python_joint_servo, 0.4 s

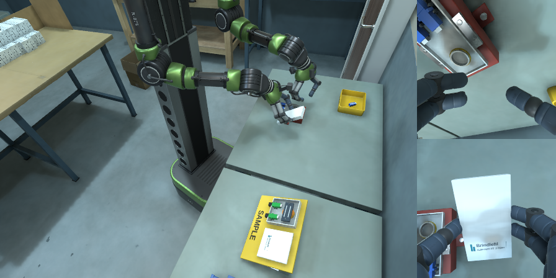R joints -30 -9 96 41 -49 73, 474 45 104, 61 16 -78, 27 -96 1, 51, tips 0 -35 145, 12 33 146, -12 33 146. L joints -10 -11 101 -34 -68 -90, 475 192 82, 27 -18 -95, 41 91 -6, 40, tips 0 29 129, 12 -28 131, -12 -28 130. Torso joints 816. Base. Camera 749 -653 781, -50 45 -74, 75 65 -11
right.servo_j([-0.529, -0.153, 1.680, 0.712, -0.859, 1.280])
right.gripper.move(0.051)
right.move_thumb(0.000, -0.035, 0.145)
right.move_index(0.012, 0.033, 0.146)
right.move_middle(-0.012, 0.033, 0.146)
left.servo_j([-0.174, -0.190, 1.768, -0.600, -1.181, -1.574])
left.gripper.move(0.040)
left.move_thumb(0.000, 0.029, 0.129)
left.move_index(0.012, -0.028, 0.131)
left.move_middle(-0.012, -0.028, 0.130)
torso.move(0.816)
base.move(0.000, 0.000, 0.000)

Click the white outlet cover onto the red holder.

right.servo_j([-0.629, 0.029, 1.602, 0.581, -1.137, 1.685])
right.gripper.move(0.036)
right.move_thumb(0.000, -0.002, 0.135)
right.move_index(0.012, 0.006, 0.137)
right.move_middle(-0.012, 0.006, 0.137)
left.servo_j([-0.004, -0.186, 1.784, -0.576, -1.149, -1.370])
